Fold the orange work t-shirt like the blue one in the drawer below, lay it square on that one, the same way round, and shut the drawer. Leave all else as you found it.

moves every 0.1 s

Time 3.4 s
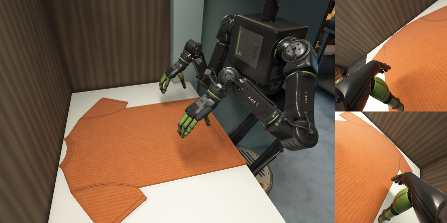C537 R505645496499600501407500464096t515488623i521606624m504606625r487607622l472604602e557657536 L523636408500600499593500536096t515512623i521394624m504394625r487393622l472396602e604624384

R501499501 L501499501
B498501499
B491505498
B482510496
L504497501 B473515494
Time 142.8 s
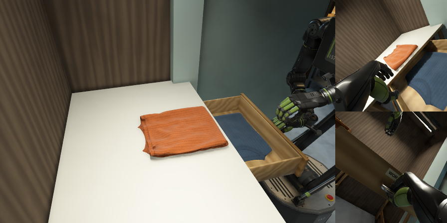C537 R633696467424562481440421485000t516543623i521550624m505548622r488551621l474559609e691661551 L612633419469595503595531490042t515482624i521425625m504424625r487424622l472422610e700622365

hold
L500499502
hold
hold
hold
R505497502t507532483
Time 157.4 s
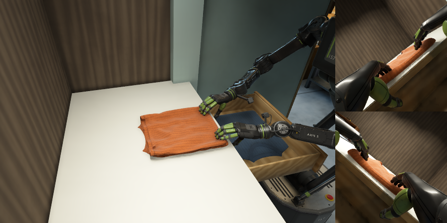C537 R549669471445577466435436460084t515497624i521596625m504596625r488597622l473597606e639641555 L560669426436577504576564494084t515503624i521404625m504404625r487404622l473406607e682647400

R499509499 L499509500
R500505500
L500501500
R500501500 L500501500
Li501501501m501501500
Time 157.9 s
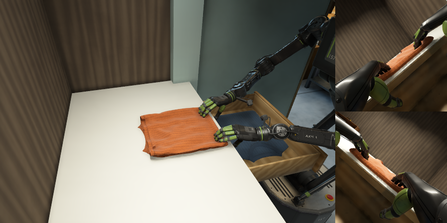C537 R548671471445576466435435460085t515497624i521597625m504597625r487597622l473597606e640642553 L560671426435576505576565494085t515503624i521403625m504403625r487403622l473406607e682647401

Ri501499501
hold
Ri501498501 L501501500
R501502501
Ri500498500m500498500 L501502500i500502500m500501500
R502502501m500498501 L502502500
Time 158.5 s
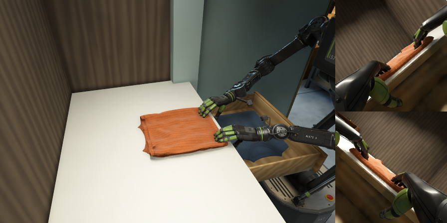C537 R548671471445576466436435460086t515497624i521597625m504597625r487597622l473597606e640642553 L560672426435576504576565494085t515503624i521403625m504403625r487403622l473406607e682648402

R504503501500500500500i500497500 L504502501500500500500r500500499
R506503502499500501500 L506502501500500501500
R508503502499500501500m500497500r500499500 L508502502501500502500
R509503502499500501500i500496501m500496500e507504503 L509502502
R509503501499500501500e507505502 L509502502500500502500i499504501m500503501r500500501
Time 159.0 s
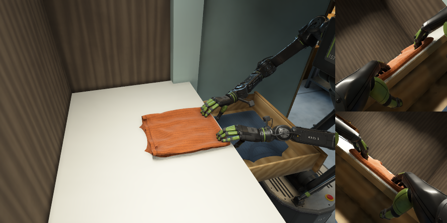C537 R551672471442573464438432461086t515497624i521598625m504598625r487597621l473597606e644645554 L563672427433574505574567495086t515503624i521402625m504402625r487403621l473406607e685650403

R509503502499500501500i500495501m500496500 L508502502
R509503502499500501500 L508502502500500502500
R509503502499500501500m500495500 L508502502500500502500r501501500
R509503502499500502500 L509503502500500502500i500504500m500503500r500501500
R509503502r500499500 L509503502500500502500
